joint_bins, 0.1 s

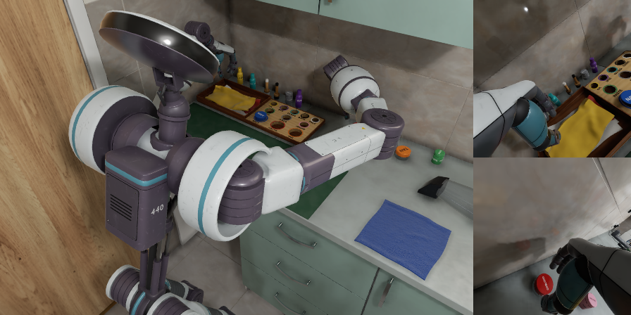R joints 101 24 -87 67 -133 95 -77, 915 -190 85, -1 1 -100, 49 -87 -1, 62, tips 21 17 153, 30 99 154, 5 99 154. L joints 61 29 0 89 38 -94 -11, 817 419 165, 0 1 -100, -97 25 0, 31, tips 21 -32 153, 30 -84 155, 6 -84 154. Torso joints 504. Base. Camera -392 -560 1004, 59 46 -66, 58 -81 -5

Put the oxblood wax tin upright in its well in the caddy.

128 128 128 127 128 128 128 132 128 128 128 128 128 128 128 128 128 128 128 128 128 128 128 128 66 128 128 128 128 128 128 128 128 128 128 128 128 128
